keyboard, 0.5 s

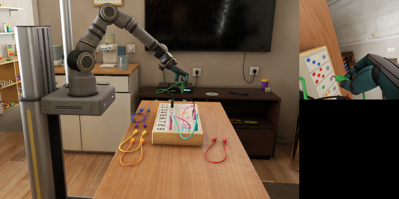R 163 305 1358, 2 88 -47, 100 0 5, 1, tips 14 30 104, 13 49 105, 6 38 52. Base. Camera 465, 0 26 97, 100 0 0

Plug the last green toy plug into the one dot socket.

> d35 f30 s39 k13 q1 l1 x1
